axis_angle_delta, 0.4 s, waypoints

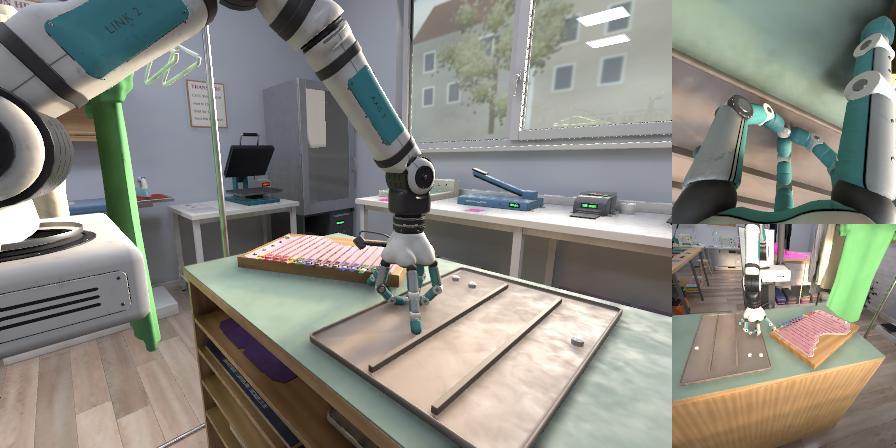R 603 -109 5, 0 0 -100, 90 -44 0, 13, tips 0 -14 132, 107 -36 134, 9 12 132, -9 12 133, -107 -35 135. Base. Camera 108 -492 299, 62 75 -21, 77 -64 -2

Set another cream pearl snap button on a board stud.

position: 0.0 0.4 4.2; rotation: 0.50 -0.49 -0.72 0.4; gripper: 0.0; thumb: 0.0 0.2 -0.1; index: -0.3 0.2 0.2; middle: -0.1 -0.2 -0.1; ring: 0.1 -0.2 -0.1; little: 0.2 0.0 0.1
base: 0.0 0.0 0.0
